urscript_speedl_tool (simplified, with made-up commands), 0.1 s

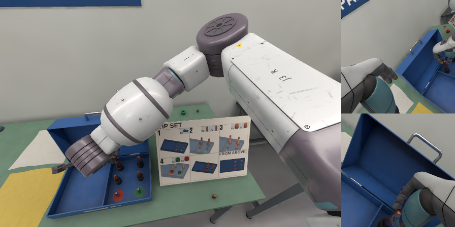R -255 522 297, 1 100 5, -24 -4 97, 9, tips 22 40 153, 30 70 154, 5 70 155. L -553 292 196, -1 100 1, -28 1 -96, 119, tips 22 14 152, 30 -130 154, 6 -130 154. Base. Head -10 42. Camera 648, 0 67 74, 100 0 0

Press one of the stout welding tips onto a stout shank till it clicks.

right: speedl(in_tool([-0.003, 0.004, 0.008, 0.04, -0.04, 0.00]), a=5)
right: rq_move(255)
right: set_thumb([0.000, 0.000, 0.000])
right: set_index([0.000, 0.000, 0.000])
right: set_middle([0.000, 0.000, 0.000])
left: speedl(in_tool([0.000, 0.000, 0.000, 0.00, 0.00, 0.00]), a=5)
left: rq_move(0)
left: set_thumb([0.000, 0.000, 0.000])
left: set_index([0.000, 0.000, 0.000])
left: set_middle([0.000, 0.000, 0.000])
set_base([0.000, 0.000, 0.00])
set_head([0.00, 0.00])
